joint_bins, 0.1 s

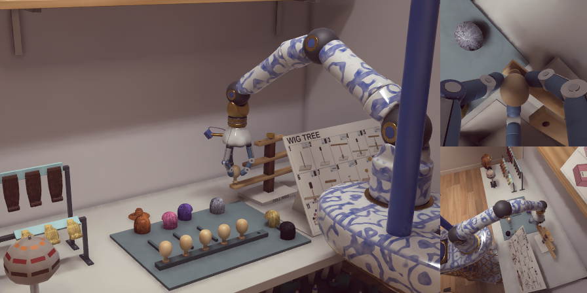R joints 5 57 18 73 -18 52 90, 633 58 122, 1 1 -100, 28 -96 -1, 28, tips 0 -21 146, 21 12 146, -18 11 146. Torso joints 588. Base. Camera -735 1090 747, 78 -55 -30, -58 -82 1

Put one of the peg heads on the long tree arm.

128 129 128 128 128 127 128 23 128 128 128 128 128 128 128 128 128 128 128 128 128
